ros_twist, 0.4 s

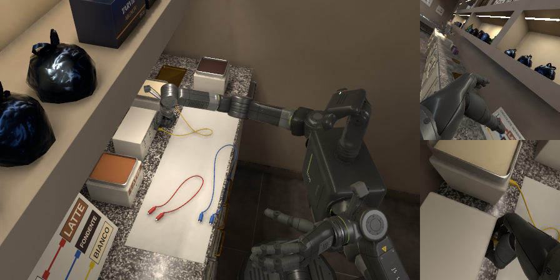R 660 -395 937, 42 38 -82, -29 -80 -52, 1, tips 15 35 106, 18 58 108, 7 45 63, -10 43 57, -22 42 51. L 364 379 1397, 92 -35 -15, -38 -90 -21, 96, tips 15 12 123, 21 -106 124, 4 -106 125, -13 -107 122, -28 -104 102. Base. Camera 518 755 2046, -6 -70 -71, -100 4 4

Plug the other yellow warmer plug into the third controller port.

right_twist: {linear: {x: -0.012, y: -0.002, z: -0.003}, angular: {x: -0.04, y: -0.13, z: 0.20}}
right_gripper: {position: 0.000}
right_thumb: {thumb_x: 0.000, thumb_y: 0.000, thumb_z: 0.000}
right_index: {index_x: 0.000, index_y: 0.000, index_z: 0.000}
right_middle: {middle_x: 0.000, middle_y: 0.000, middle_z: 0.000}
right_ring: {ring_x: 0.000, ring_y: 0.000, ring_z: 0.000}
right_little: {little_x: 0.000, little_y: 0.000, little_z: 0.000}
left_twist: {linear: {x: 0.002, y: -0.001, z: 0.000}, angular: {x: 0.00, y: 0.00, z: 0.00}}
left_gripper: {position: 0.096}
left_thumb: {thumb_x: 0.000, thumb_y: 0.000, thumb_z: 0.000}
left_index: {index_x: 0.000, index_y: 0.000, index_z: 0.000}
left_middle: {middle_x: 0.000, middle_y: 0.000, middle_z: 0.000}
left_ring: {ring_x: 0.000, ring_y: 0.000, ring_z: 0.000}
left_little: {little_x: 0.000, little_y: 0.000, little_z: 0.000}
cmd_vel: {linear: {x: 0.000, y: 0.000}, angular: {z: 0.000}}
